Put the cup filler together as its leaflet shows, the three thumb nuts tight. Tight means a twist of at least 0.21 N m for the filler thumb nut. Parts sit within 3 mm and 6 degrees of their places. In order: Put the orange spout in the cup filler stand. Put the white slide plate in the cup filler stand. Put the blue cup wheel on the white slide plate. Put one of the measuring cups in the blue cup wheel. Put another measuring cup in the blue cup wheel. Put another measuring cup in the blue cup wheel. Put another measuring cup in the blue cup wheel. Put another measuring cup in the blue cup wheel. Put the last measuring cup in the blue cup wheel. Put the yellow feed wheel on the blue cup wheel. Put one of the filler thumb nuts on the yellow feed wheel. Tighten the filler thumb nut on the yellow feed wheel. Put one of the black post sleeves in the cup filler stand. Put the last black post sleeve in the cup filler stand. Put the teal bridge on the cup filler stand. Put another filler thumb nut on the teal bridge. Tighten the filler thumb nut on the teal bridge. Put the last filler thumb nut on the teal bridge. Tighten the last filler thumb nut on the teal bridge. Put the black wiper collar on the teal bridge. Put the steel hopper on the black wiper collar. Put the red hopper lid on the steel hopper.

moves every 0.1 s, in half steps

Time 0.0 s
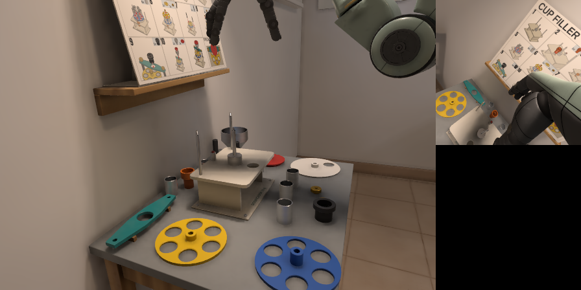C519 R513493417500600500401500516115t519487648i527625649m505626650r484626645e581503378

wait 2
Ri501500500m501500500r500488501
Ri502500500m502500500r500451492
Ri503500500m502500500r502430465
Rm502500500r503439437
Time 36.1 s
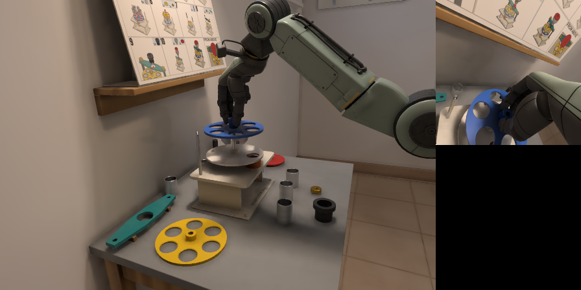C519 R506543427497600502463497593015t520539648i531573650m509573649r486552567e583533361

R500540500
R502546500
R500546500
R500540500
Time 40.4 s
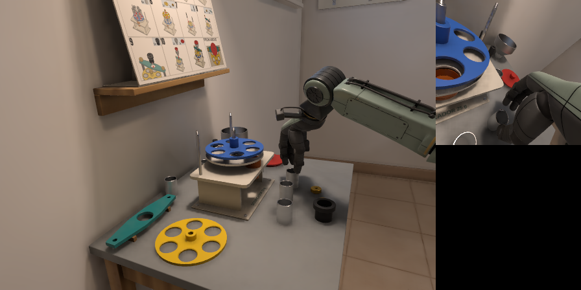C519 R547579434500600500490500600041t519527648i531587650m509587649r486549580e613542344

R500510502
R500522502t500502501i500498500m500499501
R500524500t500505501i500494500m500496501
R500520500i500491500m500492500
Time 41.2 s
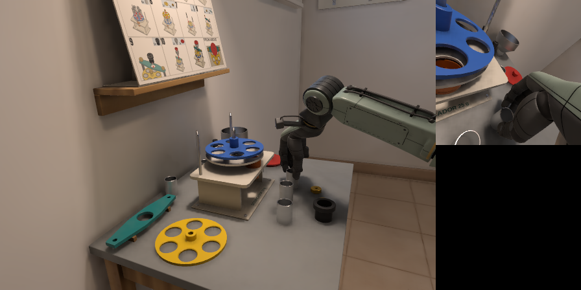C519 R547584435500600500490500600030t519531649i531579650m508580650r486549580e613542343

Rt502518495i498492498m499493497r500500496
Rt502519495i499491497m500492497
Ri499490497m500491497r500500497
Rr500500497
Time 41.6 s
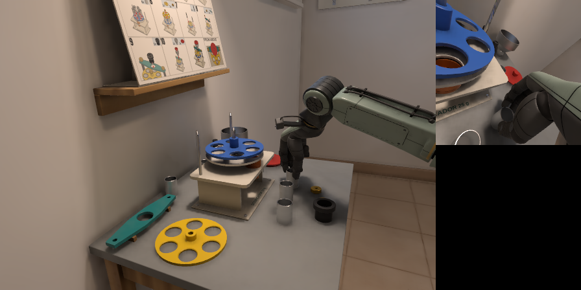C519 R547585434500600500490500600028t519533648i531579650m508580650r486549576e613542343

Rr500500497
Rr500501497
R500498500r500501497
R500482500
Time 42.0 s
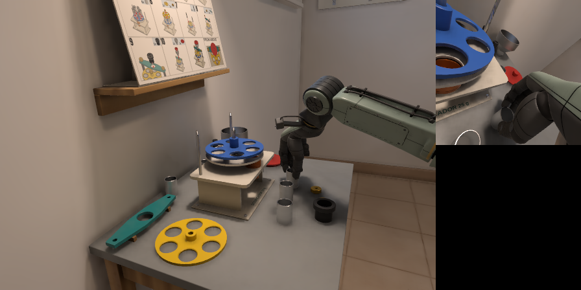C519 R547584434500600500490500600027t519533649i531579650m508580650r486550571e613542343

R500462500500502500500r500501497
R496434499
R490414498
R478404500t501518495r500501498
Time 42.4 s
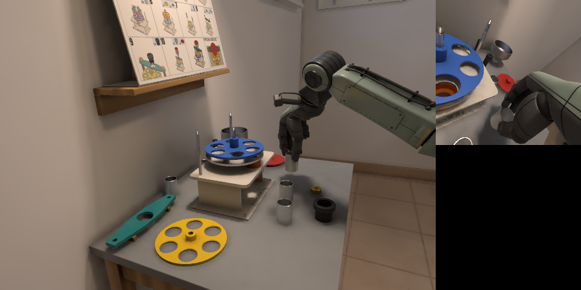C519 R546569434500600501491499600027t519533649i531579650m508580650r486551569e611541346

R465402501
R453406503
R442414503
R434430504
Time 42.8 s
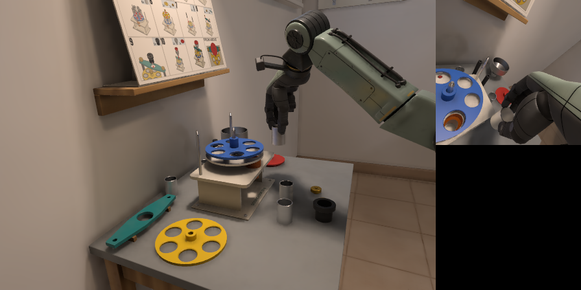C519 R535549435500600501491499600027t519533648i531579650m508580650r486551567e599539356

R431450501
R431476499
R433496499
R447510498
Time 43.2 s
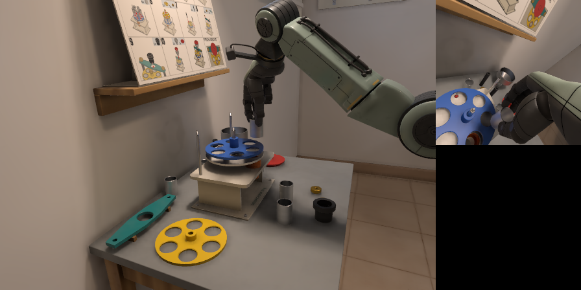C519 R520545435501600500491500600027t519533648i531579650m508580650r486551567e586534362

R464516497
R482512499
R496502499500498502500
hold
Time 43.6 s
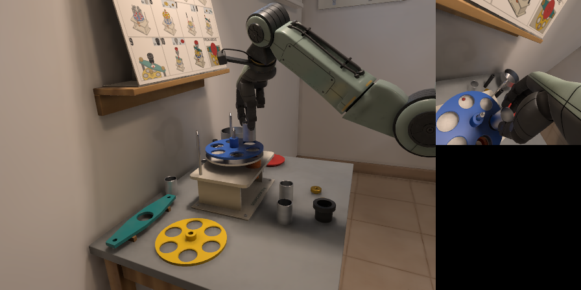C519 R517547435500600500490500600027t519533648i531579650m508580650r486551567e584533362

R502500500
R500502500
R498504500502500500500
R498508498504500499500
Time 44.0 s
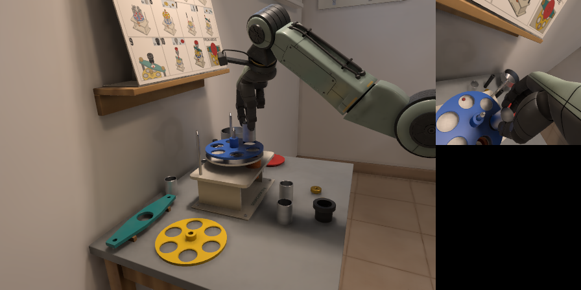C519 R517547435500600500490500600027t519533648i531579650m508580650r486551567e585533362

R498514498
R500522498502500500500
R500526500
R500524500
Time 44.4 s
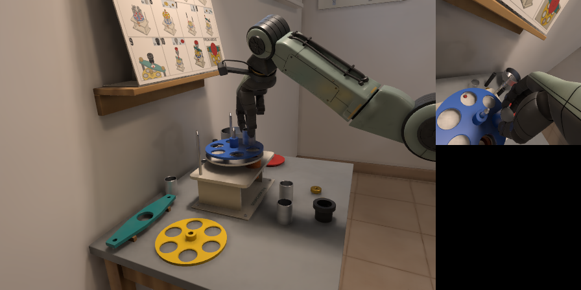C519 R516552435500600502490498600027t519533648i531579650m508580650r486551567e587535360

R500514500
hold
hold
R500500500t502513497i498492498m500494498
Rt501504499i499497499m500498499
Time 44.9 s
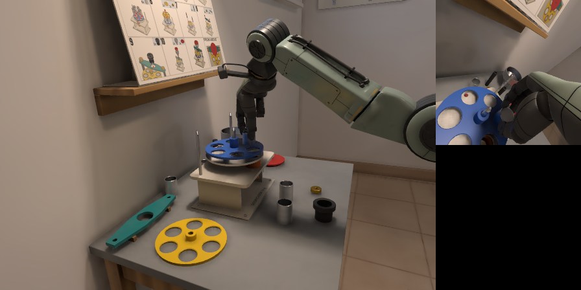C519 R516554435500600502490498600027t519533648i531579650m508580650r486551567e587535360

Rt500499500i500501500m500501500
hold
Ri500501500m500501500
Rt500499500i500501500m500501500
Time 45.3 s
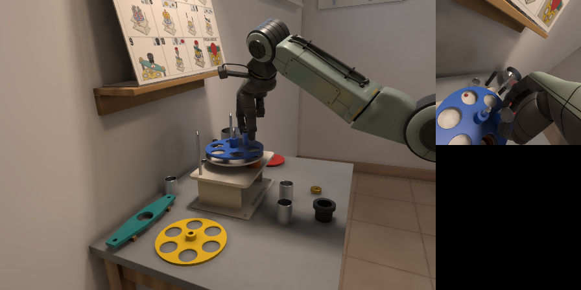C519 R516554435500600502490498600031t519531649i531581650m508581650r486551567e587535360

Rt500498500i500503500m500503500
Rt500497500
Rt500498500r500500501
Rr500498506
R500498500t501500500r500499506
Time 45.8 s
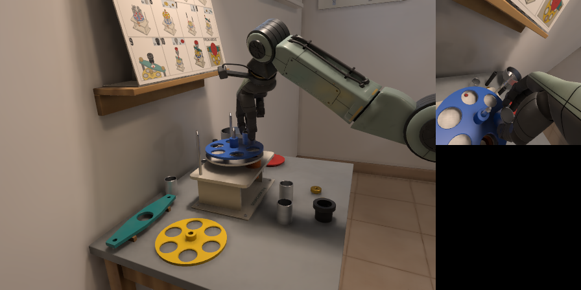C519 R516554435500600502490498600036t519529649i531584650m508584650r486551569e587535360

R500484500m500499500r500499506
R502470502r500499506
R508466510500496500500i499500500r500499506
R517468519500490500500t500498500i499502500m500502500r500499504
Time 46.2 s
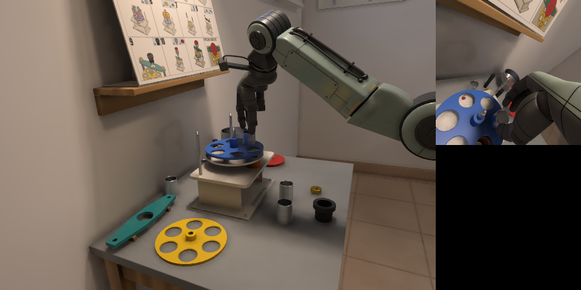C519 R517549435500600502489498599036t519529649i531584650m508583650r486549578e586534361

R522478533500484500500t500497500i500503500m500503500
R529494542498480500500
R531516551498476500500i500501500r500500501
R528534556498474500500
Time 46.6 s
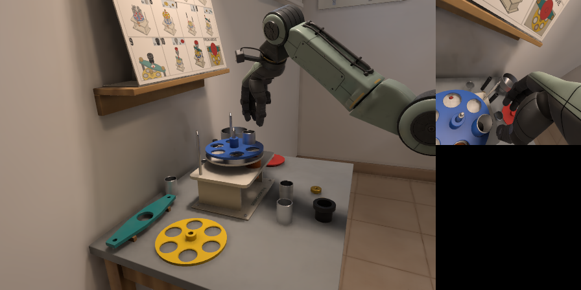C519 R522546443500600501477499597041t519526649i531586650m508586650r486549579e589534365

R524554557500472500500
R519568559500472500500
R514580556500472500500
R507584548500474502500
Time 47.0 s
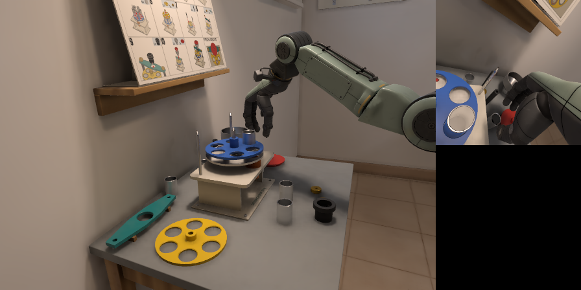C519 R527559455501600500457500590042t519526649i531586650m508586650r486549580e594534369

R501582537502480502500
R499574526502484500500
R497556514502490500500
R495538507502494502500
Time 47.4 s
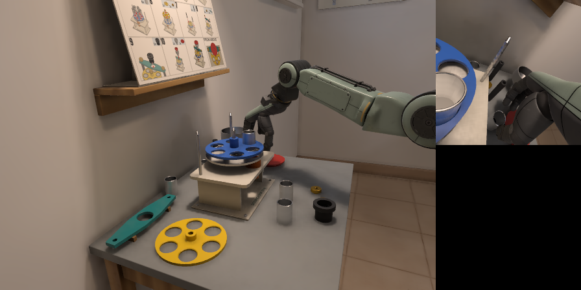C519 R528576463501600500444501583042t519526649i531586650m508586650r486549580e596534371

R496520501
R500506500
hold
hold
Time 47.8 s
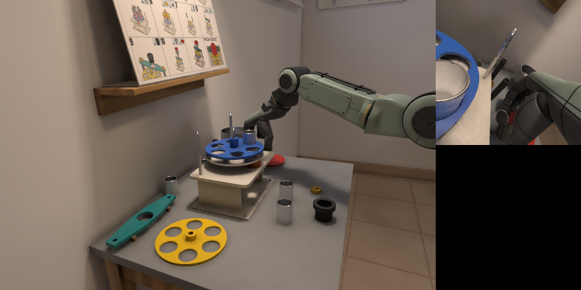C519 R527580463500600500442500582042t519526649i531586650m508586650r486549580e596534371

R500510500
R498520500t500502500i500498500m500498500
R500524500t500505500i500495500m500495500
R500520500t500509500i500492500m500492500
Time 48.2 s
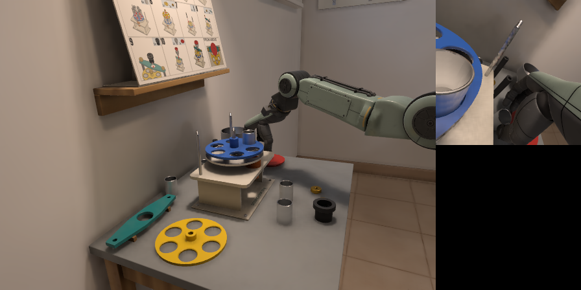C519 R527582464500600500442500582040t519527649i531585650m508585650r486549580e596534371

R500512500t500504500i500495500m500495500
Rt501500500i500495500m500495500
Rt501503499i500498499m500499499r500500499
Rt501511497i499496498m500496498r500500497
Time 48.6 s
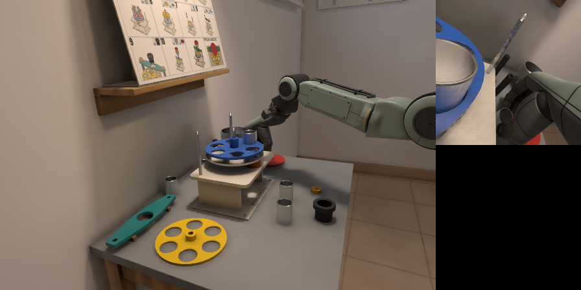C519 R527584464500600500442499582031t520530649i531579650m508579650r486549580e596534370

Rt501519495i499494498m500494497r500500496
Ri499493498
Ri499492498r500500497
Rm500493497r500500497
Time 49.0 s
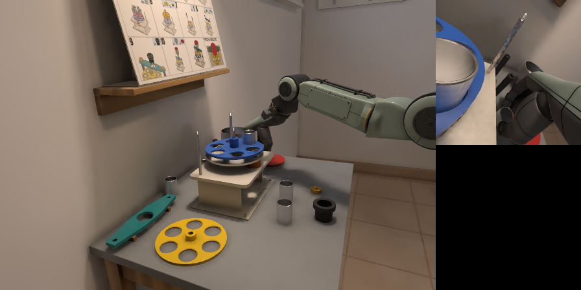C519 R527585464500600500442499582028t520533648i531580650m508579649r486549576e596534370

Rr500500497
Rm499493498r500501497
R500490500r500501497
R502474498500498498500
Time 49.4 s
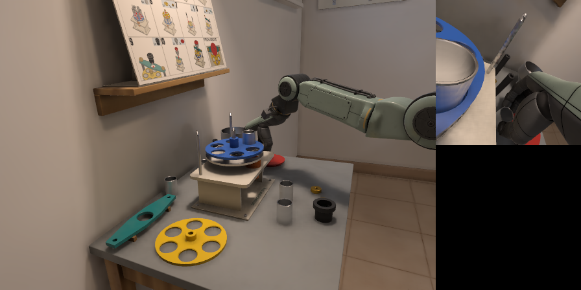C519 R527584464500600500442499582028t519533648i531580649m508579649r486550572e596534370

R505450497500490500500r500501497
R505426493500478500500
R502410488500466500500
R495400483500456500500r500501498
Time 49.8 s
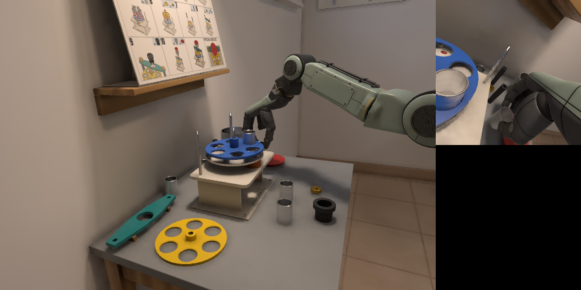C519 R528569462500600501430499572028t519533648i531580649m507579649r486550569e597534373

R490400478500450500500
R485404473498446500500
R479412470498444500500
R473422468498444500500
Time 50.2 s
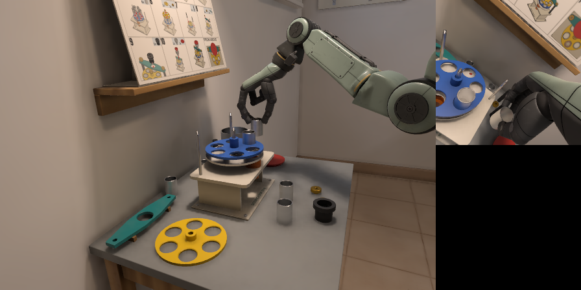C519 R525550457499600502410499544028t519533648i531580649m507579649r486551567e593529381

R466436467498446500500
R456452465498446500500
R451474466498448500500
R449494470498450500500
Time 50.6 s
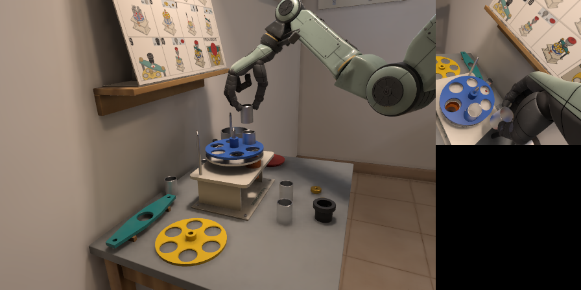C519 R516538449500600502400500500028t519533648i531580649m507579649r486551567e586522390

R449516470498454500500
R455532469498460500500
R467538471498470500500
R482534478498480502500
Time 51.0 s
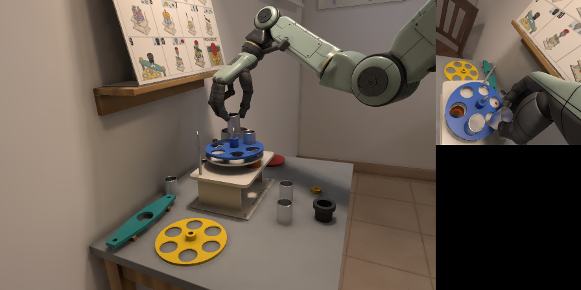C519 R506544443500600500405500470028t519533648i531580649m507579649r486551567e580518392

R490524486500490502500
R497510495500496500500
hold
hold
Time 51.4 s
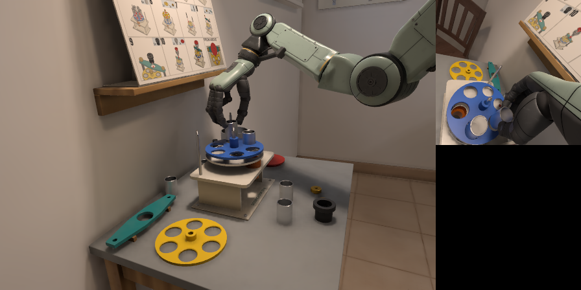C519 R505547441500600500406500465028t519533648i531580649m507579649r486551567e579518391

hold
R502502500500500502500
R502504500501500504500t500515496i499491498
R502506500501500504500
